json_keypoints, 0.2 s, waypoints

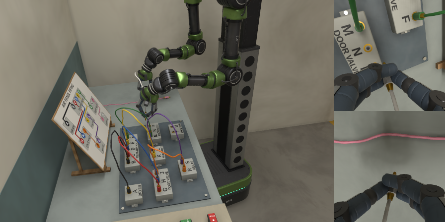R 428 -107 85, 3 6 -100, -99 14 -2, 0, tips 0 -10 144, 12 -1 143, -12 14 146. L 517 187 134, 23 -16 -96, 81 -52 28, 0, tips 0 10 145, 12 1 143, -12 -13 147. Base. Camera 747 1225 822, -26 -80 -54, -94 35 -6
{"right": {"points": [423.8, -114.4, 205.1, 437.6, -108.2, 85.7, 417.8, -105.4, 85.2], "thumb": [0.0, -9.6, 143.8], "index": [11.5, -0.5, 143.4], "middle": [-11.5, 14.4, 146.4]}, "left": {"points": [488.8, 205.6, 248.8, 524.6, 181.4, 136.4, 508.5, 191.9, 130.8], "thumb": [0.0, 10.3, 145.0], "index": [11.5, 1.3, 142.5], "middle": [-11.5, -13.1, 147.3]}, "base": [0.0, 0.0, 0.000]}

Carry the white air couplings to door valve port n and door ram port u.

{"right": {"points": [424.2, -113.9, 205.1, 438.0, -107.8, 85.6, 418.2, -105.0, 85.2], "thumb": [0.0, -3.2, 141.4], "index": [11.5, -1.8, 142.8], "middle": [-11.5, 1.9, 141.4]}, "left": {"points": [489.2, 206.0, 248.6, 525.0, 181.9, 136.1, 508.8, 192.4, 130.5], "thumb": [0.0, 2.3, 142.0], "middle": [-11.5, 4.2, 139.4]}, "base": [-4.2, -16.7, 0.068]}
